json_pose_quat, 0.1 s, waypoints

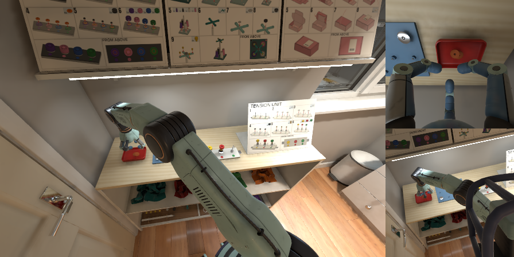R 631 252 88, 13 -4 -99, 72 69 7, 33, tips 0 -25 133, 21 12 132, -21 12 132. Base. Head -25 42. Camera 48 175 666, 67 -31 -67, -42 -91 0
{"arm": {"position": [0.631, 0.252, 0.088], "rotation": [0.069, 0.394, 0.917, 0.010], "gripper": 0.033, "thumb": [0.000, -0.025, 0.133], "index": [0.021, 0.012, 0.132], "middle": [-0.021, 0.012, 0.132]}, "base": [0.000, 0.000, 0.000], "head": [-0.435, 0.732]}

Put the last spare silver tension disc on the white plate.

{"arm": {"position": [0.618, 0.236, 0.098], "rotation": [0.087, 0.390, 0.917, 0.015], "gripper": 0.032}, "base": [0.000, 0.001, 0.001], "head": [-0.429, 0.732]}
